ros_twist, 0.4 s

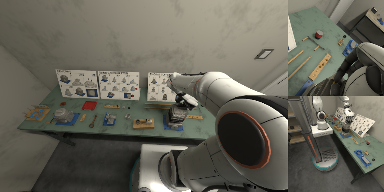R 448 -106 1032, -1 5 -100, 11 -99 -5, 0, tips 25 54 154, 26 78 156, 9 63 89, -14 60 80, -31 59 73. Base. Head 3 49. Camera 18 161 1634, 65 3 -76, 5 -100 0

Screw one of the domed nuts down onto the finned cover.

twist: {linear: {x: 0.002, y: 0.002, z: 0.004}, angular: {x: -0.68, y: 0.13, z: -1.35}}
gripper: {position: 0.000}
thumb: {thumb_x: 0.000, thumb_y: 0.000, thumb_z: 0.000}
index: {index_x: 0.000, index_y: 0.000, index_z: 0.000}
middle: {middle_x: 0.000, middle_y: 0.000, middle_z: 0.000}
ring: {ring_x: 0.000, ring_y: 0.000, ring_z: 0.000}
little: {little_x: 0.000, little_y: 0.000, little_z: 0.000}
cmd_vel: {linear: {x: 0.000, y: 0.000}, angular: {z: 0.000}}
head: {pan: 0.00, tilt: 0.00}
